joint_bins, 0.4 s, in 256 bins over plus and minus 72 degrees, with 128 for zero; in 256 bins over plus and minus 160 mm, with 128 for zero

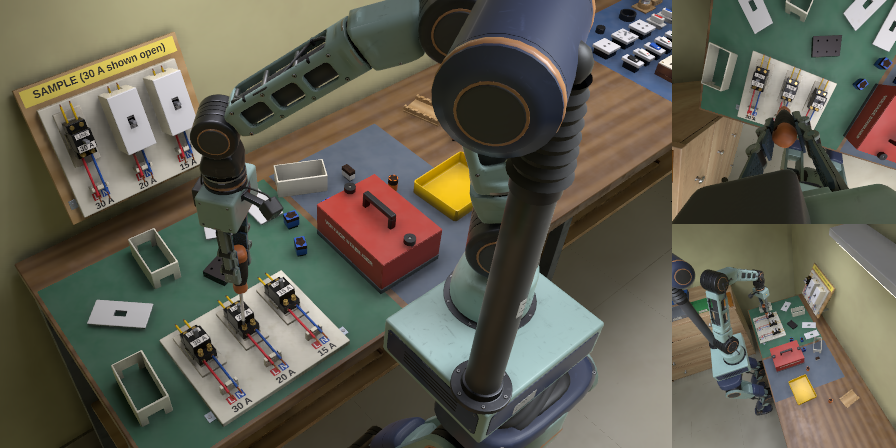R joints -37 13 9 114 -3 54 13, 318 296 1023, 0 -1 -100, 58 -82 0, 32. Torso joints 365. Base. Camera -399 664 1920, 55 -44 -71, -62 -79 1

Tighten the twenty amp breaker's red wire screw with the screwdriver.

140 129 140 128 125 128 39 0 128 128 128 128
